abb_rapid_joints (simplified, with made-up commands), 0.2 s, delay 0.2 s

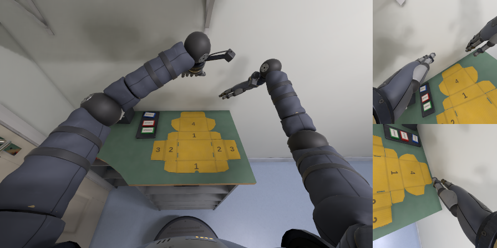R joints 62 31 -28 64 60 -90 -31, 662 -297 1040, -11 -10 -99, 72 68 -14, 33, tips 62 99 77, 27 144 97, 5 150 106, -17 142 101, -38 118 91. L joints 86 2 -65 77 44 -98 62, 613 -63 1161, 0 0 -100, -100 0 0, 30, tips 56 -104 74, 27 -144 97, 4 -153 102, -18 -145 97, -40 -119 90. Torso joints 751. Base. Head -2 47. Camera 130 -3 1462, 68 -3 -73, -4 -100 0
T_ROB_R: MoveAbsJ [61.8,31.5,-28.3,64.3,60.1,-90.4,-30.8], v10, fine, tool0;
T_ROB_R: g_MoveTo 32.6;
T_ROB_R: Set_thumb [61.7,99.4,76.9];
T_ROB_R: Set_index [26.9,143.7,97.0];
T_ROB_R: Set_middle [4.5,150.2,105.5];
T_ROB_R: Set_ring [-17.3,142.1,100.9];
T_ROB_R: Set_little [-38.5,118.3,90.9];
T_ROB_L: MoveAbsJ [86.0,1.9,-64.8,76.6,44.4,-98.2,61.8], v10, fine, tool0;
T_ROB_L: g_MoveTo 29.8;
T_ROB_L: Set_thumb [56.3,-103.9,74.2];
T_ROB_L: Set_index [26.7,-144.0,96.7];
T_ROB_L: Set_middle [4.1,-153.3,102.3];
T_ROB_L: Set_ring [-17.6,-144.8,97.1];
T_ROB_L: Set_little [-39.5,-119.4,89.6];
Set_torso [751.1];
Set_base [0.0,0.0,0.0];
Set_head [-2.3,47.1];

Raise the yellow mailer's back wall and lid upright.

T_ROB_R: g_MoveTo 0.0;
T_ROB_R: Set_thumb [39.5,81.8,94.4];
T_ROB_R: Set_index [29.1,119.1,117.3];
T_ROB_R: Set_middle [5.4,37.9,76.3];
T_ROB_R: Set_ring [-10.1,37.4,87.4];
T_ROB_R: Set_little [-26.1,45.9,91.2];
T_ROB_L: g_MoveTo 29.1;
T_ROB_L: Set_thumb [54.1,-104.5,74.1];
T_ROB_L: Set_index [26.9,-143.2,97.3];
T_ROB_L: Set_middle [4.8,-153.6,102.0];
T_ROB_L: Set_ring [-17.6,-144.9,97.1];
T_ROB_L: Set_little [-39.9,-121.3,87.1];
Set_base [0.1,0.0,0.0];
